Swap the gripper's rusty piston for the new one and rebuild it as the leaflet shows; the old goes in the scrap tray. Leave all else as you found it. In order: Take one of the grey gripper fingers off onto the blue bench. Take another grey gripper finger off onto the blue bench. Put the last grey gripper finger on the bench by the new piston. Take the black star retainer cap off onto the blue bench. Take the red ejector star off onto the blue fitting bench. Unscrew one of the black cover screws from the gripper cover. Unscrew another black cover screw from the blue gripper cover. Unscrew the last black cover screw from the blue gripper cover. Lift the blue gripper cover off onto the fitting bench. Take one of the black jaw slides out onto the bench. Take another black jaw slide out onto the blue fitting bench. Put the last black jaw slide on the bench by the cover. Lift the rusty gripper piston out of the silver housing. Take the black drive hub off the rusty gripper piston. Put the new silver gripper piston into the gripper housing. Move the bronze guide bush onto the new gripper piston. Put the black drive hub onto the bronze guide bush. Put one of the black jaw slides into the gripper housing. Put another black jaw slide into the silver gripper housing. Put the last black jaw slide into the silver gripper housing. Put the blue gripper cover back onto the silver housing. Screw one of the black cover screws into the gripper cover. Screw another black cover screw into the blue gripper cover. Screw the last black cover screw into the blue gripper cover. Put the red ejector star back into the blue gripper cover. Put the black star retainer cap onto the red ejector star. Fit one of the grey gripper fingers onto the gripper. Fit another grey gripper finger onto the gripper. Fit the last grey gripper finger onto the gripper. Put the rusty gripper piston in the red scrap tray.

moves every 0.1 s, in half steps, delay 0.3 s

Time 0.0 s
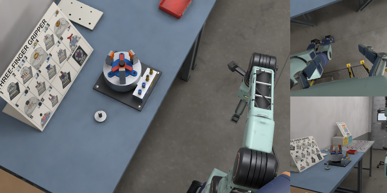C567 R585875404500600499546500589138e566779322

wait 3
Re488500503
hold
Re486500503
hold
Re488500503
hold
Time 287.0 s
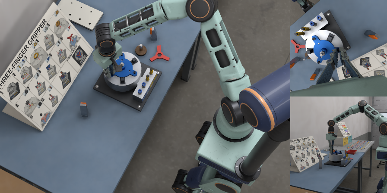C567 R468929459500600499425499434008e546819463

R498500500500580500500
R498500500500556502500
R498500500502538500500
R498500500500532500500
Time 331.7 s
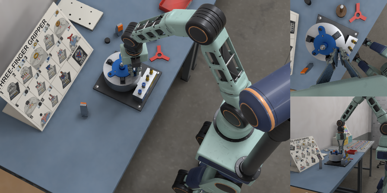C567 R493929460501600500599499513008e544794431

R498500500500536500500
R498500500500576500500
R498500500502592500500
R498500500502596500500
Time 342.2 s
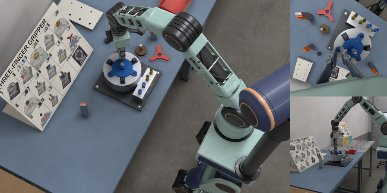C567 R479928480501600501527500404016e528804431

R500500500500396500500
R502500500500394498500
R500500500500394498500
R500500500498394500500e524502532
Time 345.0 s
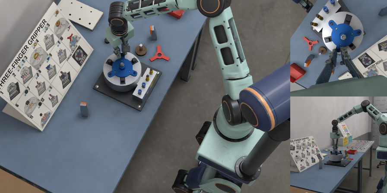C567 R479928480500600500423500436016e556818467

R500500500500500500484
hold
hold
hold
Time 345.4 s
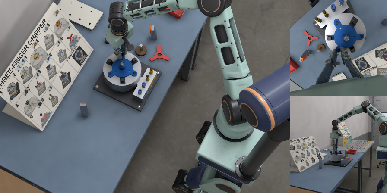C567 R479928480500600500430500428016e556819468

R500500500500524500500e500500500
R500500500500568500500
R500500498500598500500
R500500498500608500500
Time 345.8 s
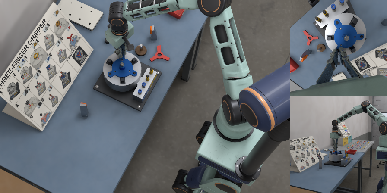C567 R479928480500600500429500430008e556819468

R500500498500606500500
R498500498500608500500
R498500498500606500500e480482475
R498500498500606500500
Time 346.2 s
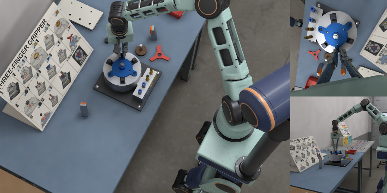C567 R479928480500600500400500493008e554815464

R498500498500608500500
R498500498502608500500
R498500498502608500500
R496500498500606500500
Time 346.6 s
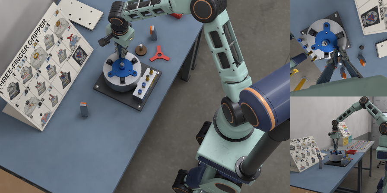C567 R479928480500600500426501567008e550811459

R496500500500608500500e480492477
R496500500500608500500
R496500500500608500500
R496500500502608500500
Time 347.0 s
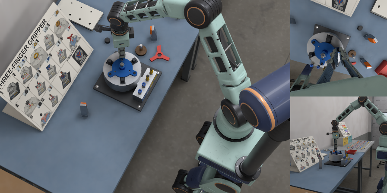C567 R479928480501600500497500600008e545807452

R498500500502606500500
R498500500502608502500
R498500502502608502500
R498500502502608500500
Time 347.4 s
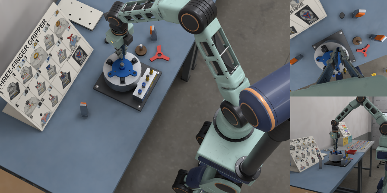C567 R479928480501600500570499571008e540805446

R498500502500606500500e483500479
R498500502500608500500
R498500502502608500500
R500500502502606500500
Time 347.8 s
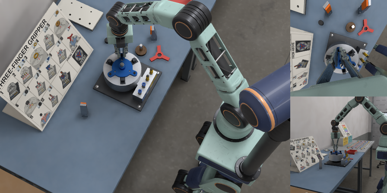C567 R479929480501600500600499499008e536804440

R500500502502608500500
R500500502502606500500
R500500502502584500514
R500500500500540500508
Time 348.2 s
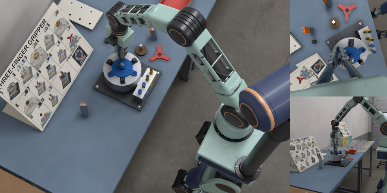C567 R479929480501600500569499427008e532804435

hold
hold
R500502500502476498500
R500502500502434500500
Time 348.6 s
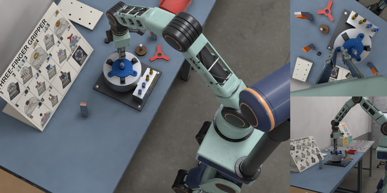C567 R479928480500600500527500404017e528804431

R500500500500402500500e524496528
R502498500498394500500
R500500500500394500500
R500500500500392500500
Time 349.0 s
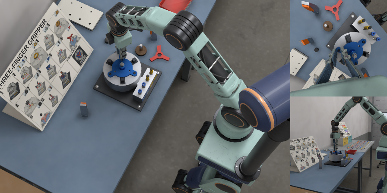C567 R479929480501600501556500417016e529804432

R500500500500390500500
R500500500500392500500
R500500500500394498500
R500500500500392498500
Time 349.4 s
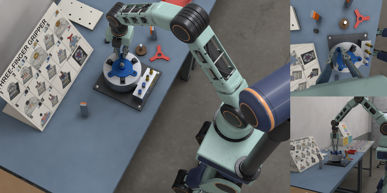C567 R479929480501600501599499484016e534804438

R500500500498394500500e524506534
R500500500498392500500
R500500502500394500500
R500500500500394500500
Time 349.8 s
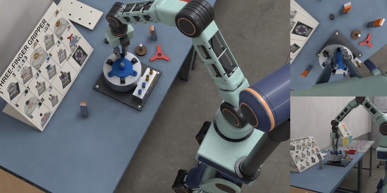C567 R479929480501600501580499560016e538805443

R500500500500392500500
R500500500500394500500
R500500500500394500500e524516530
R500502500500394498500
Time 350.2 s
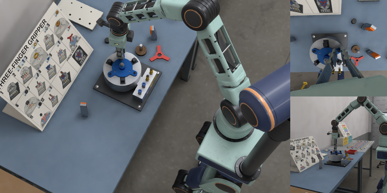C567 R479928480501600500513500599016e543806450

R500502500500392498500
R500500500498394500500
R500500500498394500500
R500500500500392500500
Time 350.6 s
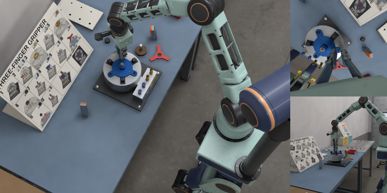C567 R479929480501600500437500578016e547809456

R500500498500394500500e522522531
R500500500500392500500
R500500502500394500500
R500500500500394500500
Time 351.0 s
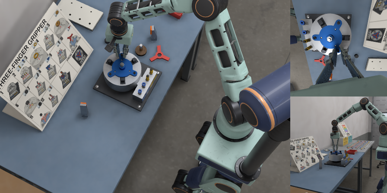C567 R479929480501600500400501508016e551813461

R500500500500416500500
R502502500500460500500
hold
hold
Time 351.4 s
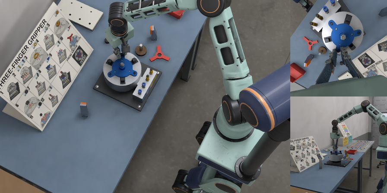C567 R479928480500600500423500436016e555818467

hold
R500500500498500500484
hold
hold
hold
